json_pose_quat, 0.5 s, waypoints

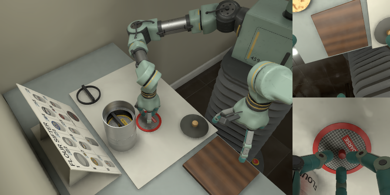R 439 -305 908, 0 0 -100, -20 98 0, 23, tips 0 -23 146, 15 9 145, -15 9 145. L 449 52 1140, 0 0 -100, 0 -100 0, 142, tips 0 82 147, 71 -41 147, -71 -41 147. Base. Camera 942 74 1795, -50 -39 -77, -62 78 1
{"right": {"position": [0.439, -0.305, 0.908], "rotation": [0.001, 0.101, -0.995, -0.002], "gripper": 0.023, "thumb": [0.000, -0.023, 0.146], "index": [0.015, 0.009, 0.145], "middle": [-0.015, 0.009, 0.145]}, "left": {"position": [0.449, 0.052, 1.140], "rotation": [0.000, -1.000, -0.001, 0.001], "gripper": 0.142, "thumb": [0.000, 0.082, 0.147], "index": [0.071, -0.041, 0.147], "middle": [-0.071, -0.041, 0.147]}, "base": [0.000, 0.000, 0.000]}

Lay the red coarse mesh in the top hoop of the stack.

{"right": {"position": [0.439, -0.305, 0.893], "gripper": 0.030, "thumb": [0.000, -0.022, 0.146], "index": [0.018, 0.010, 0.147], "middle": [-0.019, 0.011, 0.147]}, "left": {"rotation": [0.001, -1.000, -0.001, 0.001]}}
